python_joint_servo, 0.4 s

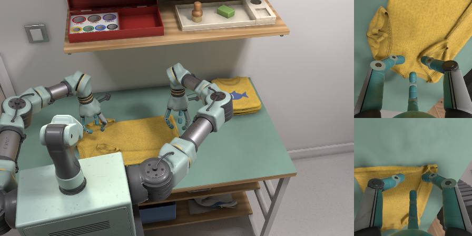R joints 93 53 -103 77 -116 111 13, 499 -410 870, -22 2 -98, -87 45 21, 43, tips 0 -29 147, 26 15 147, -25 15 147. L joints 94 -2 -106 55 -96 91 -100, 567 -64 871, -9 -11 -99, -60 -79 14, 40, tips 0 28 146, 25 -14 147, -24 -14 147. Torso joints 318. Base. Camera -563 -117 1993, 69 -19 -70, -25 -97 1
right.servo_j([1.625, 0.933, -1.794, 1.342, -2.028, 1.946, 0.225])
right.gripper.move(0.043)
right.move_thumb(0.000, -0.029, 0.147)
right.move_index(0.026, 0.015, 0.147)
right.move_middle(-0.025, 0.015, 0.147)
left.servo_j([1.634, -0.038, -1.859, 0.966, -1.683, 1.581, -1.745])
left.gripper.move(0.040)
left.move_thumb(0.000, 0.028, 0.146)
left.move_index(0.025, -0.014, 0.147)
left.move_middle(-0.024, -0.014, 0.147)
torso.move(0.318)
base.move(0.000, 0.000, 0.000)

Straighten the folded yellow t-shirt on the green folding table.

right.servo_j([1.592, 0.864, -1.711, 1.219, -2.064, 1.812, 0.387])
right.move_middle(-0.026, 0.014, 0.147)
left.servo_j([1.644, -0.097, -1.885, 0.848, -1.734, 1.537, -1.714])
left.move_middle(-0.025, -0.014, 0.147)
